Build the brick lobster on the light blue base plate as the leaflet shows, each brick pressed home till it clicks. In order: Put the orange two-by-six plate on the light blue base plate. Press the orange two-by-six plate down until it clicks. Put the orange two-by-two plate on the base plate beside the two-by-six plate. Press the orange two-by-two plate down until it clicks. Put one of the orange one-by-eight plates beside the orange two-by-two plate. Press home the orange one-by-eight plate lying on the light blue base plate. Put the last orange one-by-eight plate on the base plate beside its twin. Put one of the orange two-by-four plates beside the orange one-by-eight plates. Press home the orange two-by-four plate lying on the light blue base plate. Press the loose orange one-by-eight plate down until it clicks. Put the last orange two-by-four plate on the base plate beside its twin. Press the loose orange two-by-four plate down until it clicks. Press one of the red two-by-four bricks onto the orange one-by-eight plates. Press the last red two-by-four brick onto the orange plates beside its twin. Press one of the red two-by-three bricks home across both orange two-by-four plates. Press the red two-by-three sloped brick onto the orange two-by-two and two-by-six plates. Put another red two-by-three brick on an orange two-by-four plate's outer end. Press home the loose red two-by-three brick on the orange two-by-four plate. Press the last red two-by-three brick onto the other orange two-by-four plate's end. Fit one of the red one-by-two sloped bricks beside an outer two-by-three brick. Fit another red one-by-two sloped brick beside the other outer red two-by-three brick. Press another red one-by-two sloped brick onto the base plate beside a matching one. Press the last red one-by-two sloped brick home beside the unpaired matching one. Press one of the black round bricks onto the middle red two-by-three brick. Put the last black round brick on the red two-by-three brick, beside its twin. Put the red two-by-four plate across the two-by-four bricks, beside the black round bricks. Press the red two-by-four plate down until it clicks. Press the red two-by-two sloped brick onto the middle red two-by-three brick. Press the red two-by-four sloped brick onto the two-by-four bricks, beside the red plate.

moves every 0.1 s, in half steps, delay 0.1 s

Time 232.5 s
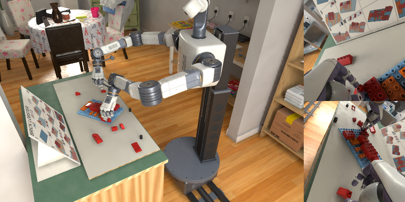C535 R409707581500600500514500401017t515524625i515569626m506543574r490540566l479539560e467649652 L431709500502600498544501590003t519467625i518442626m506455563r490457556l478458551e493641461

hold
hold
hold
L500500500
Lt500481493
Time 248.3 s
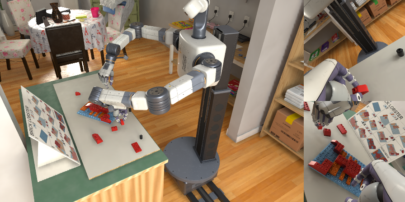C535 R427689557500600500456500410013t515527624i515567626m506544574r490541566l478539560e467635655 L452704491500600500419500441002t515465624i517440625m506456564r490459557l478459552e501641449

L481484515501482498500
L463482533503464495500
L441484551505444495500
L433494557507438494500e476510533
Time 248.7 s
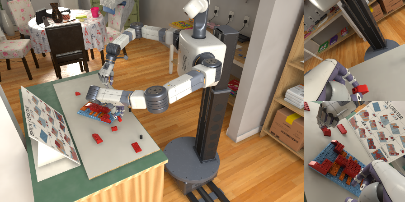C535 R427689557500600500456500410013t515527624i515567626m506544574r490541566l478539560e467635655 L446701496503600502432503427002t515465624i517440625m506455562r490458556l478458551e499642451

L439502552507446494500e481508530
L456510537505462497500
L475518521502480499500
L489516511501492502500
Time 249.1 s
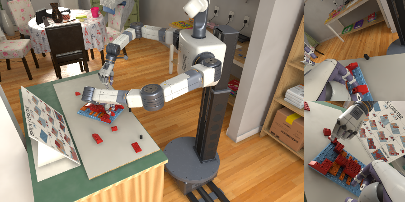C535 R427689557500600500456500410013t515527624i515567626m506544574r490541566l478539560e467635655 L435702506505600507461508408002t515465624i517440625m506455562r490458556l478458551e495644458

hold
L500502500t503482494r500499499
L499500498
hold
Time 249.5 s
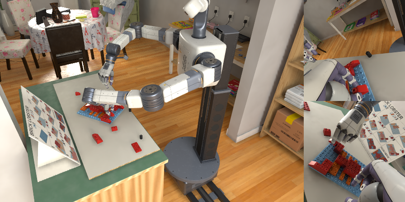C535 R427689557500600500456500410013t515527624i515567626m506544574r490541566l478539560e467635655 L434704507504600507463508408002t516465624i517440625m506455562r490458556l478458551e495645459

hold
L500504500498498501500
L499510502499498502500
L501514502499498502500
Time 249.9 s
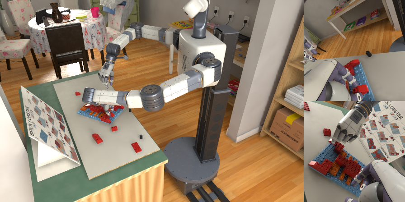C535 R427689557500600500456500410013t515527624i515567626m506544574r490541566l478539560e467635655 L434704507504600506463507407002t516465624i517440625m506455562r490457556l478458551e495645458

L500514500
L499514498
L500514500
L499512502
